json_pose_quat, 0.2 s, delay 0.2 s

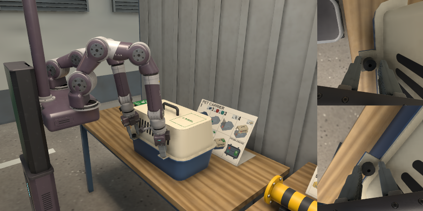R 363 -364 167, 22 3 -97, 66 73 18, 33. L 354 -103 169, 20 1 -98, 95 -23 19, 34. Base. Camera -287 -1182 780, 57 75 -33, 80 -61 0
{"right": {"position": [0.363, -0.364, 0.167], "rotation": [0.098, 0.365, 0.924, 0.057], "gripper": 0.033}, "left": {"position": [0.354, -0.103, 0.169], "rotation": [0.058, 0.781, 0.616, 0.083], "gripper": 0.034}, "base": [0.000, 0.000, 0.000]}

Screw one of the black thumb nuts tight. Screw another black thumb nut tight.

{"right": {"position": [0.361, -0.363, 0.167], "rotation": [0.106, -0.029, 0.994, 0.022]}, "left": {"position": [0.350, -0.103, 0.200]}}
